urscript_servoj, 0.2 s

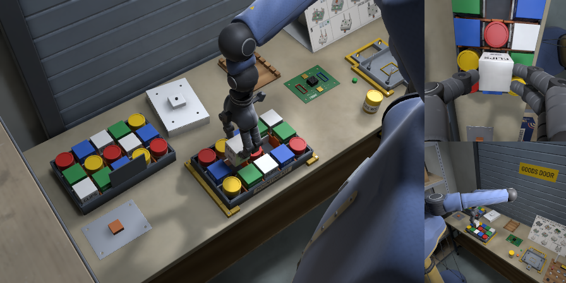R joints 87 59 -110 132 -74 -16 3, 503 -315 160, 0 0 -100, -92 38 0, 50, tips 0 -36 176, 15 36 178, -15 36 178. Torso joints 916. Base. Camera 125 452 1268, 32 -52 -79, -85 -52 0
servoj([1.5199, 1.0378, -1.9239, 2.3040, -1.2909, -0.2860, 0.0556])
rq_move(172)
set_thumb([0.000, -0.036, 0.176])
set_index([0.015, 0.036, 0.178])
set_middle([-0.015, 0.036, 0.178])
set_torso([0.916])
set_base([0.000, 0.000, 0.0000])

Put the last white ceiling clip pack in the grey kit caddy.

servoj([1.4993, 1.0407, -1.9253, 2.2864, -1.2705, -0.2932, 0.0308])
rq_move(197)
set_thumb([0.000, -0.027, 0.174])
set_index([0.015, 0.029, 0.177])
set_middle([-0.015, 0.028, 0.177])
